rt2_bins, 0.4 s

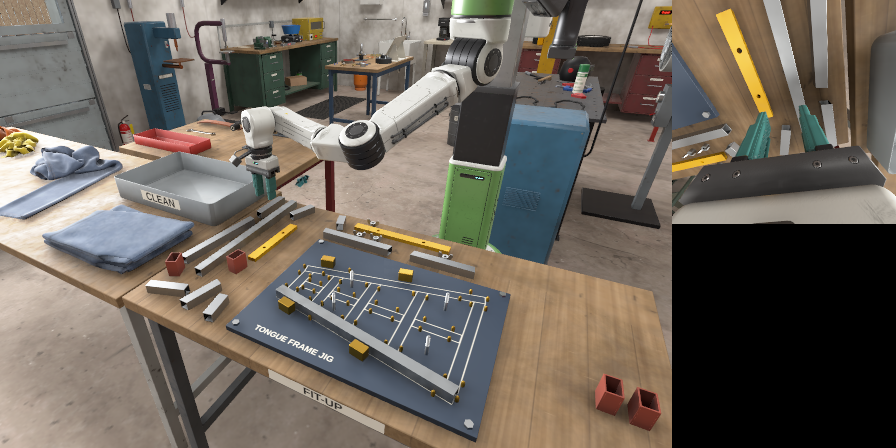R 579 -520 136, 0 1 -100, -12 -99 -1, 42. Base. Camera 1439 200 658, -76 -42 -50, -48 88 -1

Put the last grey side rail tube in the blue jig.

0 114 107 120 129 128 147 142 128 128 128
